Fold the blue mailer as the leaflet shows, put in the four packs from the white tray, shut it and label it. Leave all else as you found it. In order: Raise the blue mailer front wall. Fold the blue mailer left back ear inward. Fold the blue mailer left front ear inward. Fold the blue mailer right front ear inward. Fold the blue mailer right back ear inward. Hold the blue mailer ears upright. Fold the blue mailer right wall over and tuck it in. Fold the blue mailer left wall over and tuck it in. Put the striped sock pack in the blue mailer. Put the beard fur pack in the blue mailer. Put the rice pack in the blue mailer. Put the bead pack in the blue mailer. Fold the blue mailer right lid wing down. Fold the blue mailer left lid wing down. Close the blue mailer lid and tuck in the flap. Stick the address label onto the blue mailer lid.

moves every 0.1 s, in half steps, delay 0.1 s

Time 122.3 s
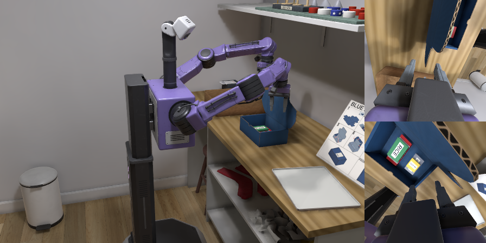C521 R618646660505599513595499469051e569596585 L616636732500600490404498473050e534599741

R530452456497454502500
R538462469497456502500e513516518
R547472485497456502500
R559484503497456502500
R565492518498456501500
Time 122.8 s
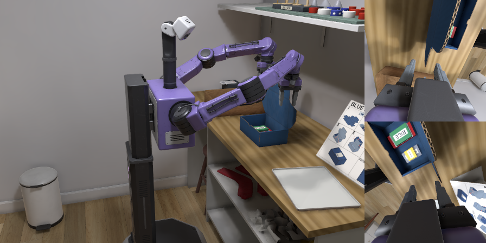C521 R627637653499599512600500504051e570599585 L616636732500600491404498473050e534599741

R561498523498462501500
R549500523497470499500
R528502514499482498500
hold
R503500501
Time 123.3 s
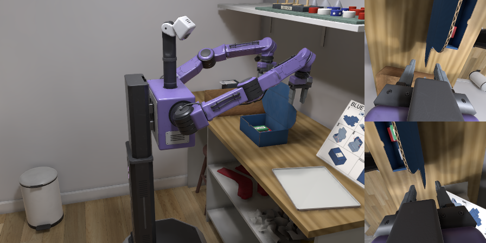C521 R637636657495599510596502528051e572605607 L616637732500600490404498473050e534599741

hold
hold
R498512501 L498512501501500497500
R496526500501500497500 L496526500
R494546497502500495500 L492544498502500495500e476504543
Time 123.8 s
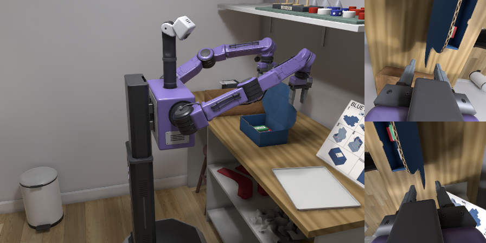C521 R638637657496599510596501528051e572605607 L616638732501600491404498473050e533599742

R491554496501500493500 L489554497502500492500
R491554496502500495500 L491554496
R493542499502500495500e507514459 L492544498502500495500
R496524500 L496526500
R499510498
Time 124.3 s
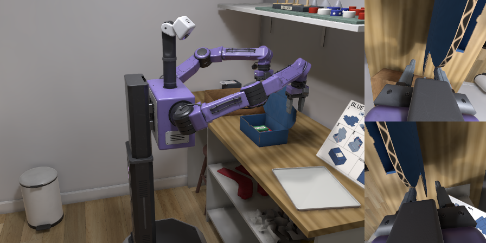C521 R636648656501599511596496528051e574606595 L614648732505600492404503473050e529600750

R499502498
hold
hold
R500500500500500500460 L500500500500500500460
R500500500500500500460 L500500500500500500460
R500500500500500500460 L499500498500500500460
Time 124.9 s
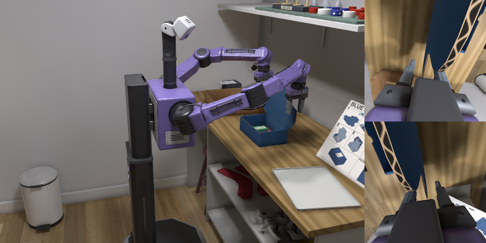C521 R636649656501599511596496528049e575607593 L614649732506600492404503472050e528600751

R500500500500500500482 L499500498500500500480
hold
L500498500
R498500501500502500500 L500498500500498500500
R496500500501508502500 L497498499500490500500
R493500499501518502500 L494498497498482501500
